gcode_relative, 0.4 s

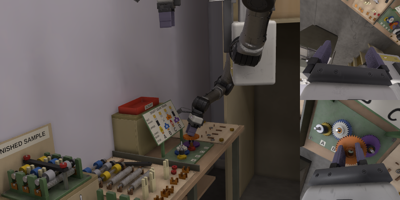R 312 -155 112, 39 14 -91, 33 -95 0, 29. L 327 461 729, 0 0 -100, 0 -100 0, 94. Base. Camera 173 1678 756, 18 -95 -23, -98 -17 -7

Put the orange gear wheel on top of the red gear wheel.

T1 G91 G1 X0.0 Y-0.4 Z-28.3 A0.0 B0.0 C0.0 S0.4
